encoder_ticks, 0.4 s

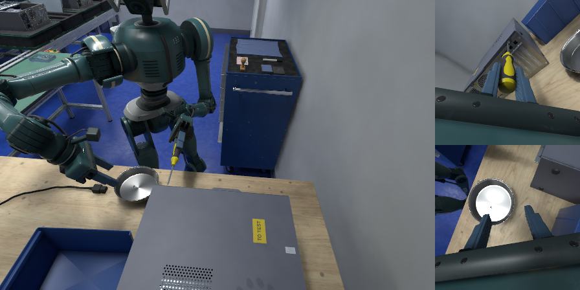R joints 102 80 -97 94 -60 82 -67, 436 -376 1083, 9 50 -86, 98 -18 0, 57. L joints 14 -2 -54 110 -22 -35 146, 439 -160 1050, 76 -65 -2, -31 -34 -89, 24. Torso joints 448. Camera 927 -429 1576, -54 50 -68, 65 76 4
3212,2960,943,3116,1369,2982,1289,57,2206,2030,1437,3302,1801,1646,3709,24,448

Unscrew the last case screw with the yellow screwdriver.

3211,2960,942,3117,1369,2981,1289,57,2226,2050,1419,3306,1785,1640,3684,0,449
